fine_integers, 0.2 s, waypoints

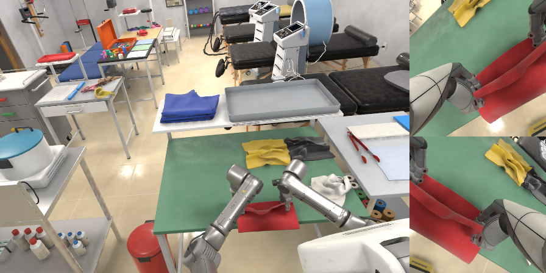R 676 -97 48, -41 2 -91, 91 -4 -41, 16, tips 16 36 133, 26 68 137, 7 68 136, -11 68 132. L 686 101 49, -41 2 -91, -91 4 41, 16, tips 16 -35 134, 25 -67 136, 6 -67 135, -11 -70 132. Base. Camera -103 220 1028, 82 1 -57, -6 -99 -10
67592,-9736,4757,-20274,-19332,4193,1590,1617,3562,13327,2552,6757,13666,692,6786,13626,-1121,6829,13179,68597,10104,4923,19443,-20375,-4459,1614,1601,-3473,13351,2550,-6750,13632,642,-6664,13452,-1128,-6957,13231,0,0,0

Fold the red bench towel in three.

67956,-9738,4735,-20383,-19439,4019,4135,1417,2162,13427,2452,7957,13566,592,7886,13526,-1121,7829,13079,68822,10039,4903,19486,-20450,-4244,4173,1401,-2173,13451,2450,-7950,13532,629,-8025,13533,-1128,-7957,13131,2,2,0
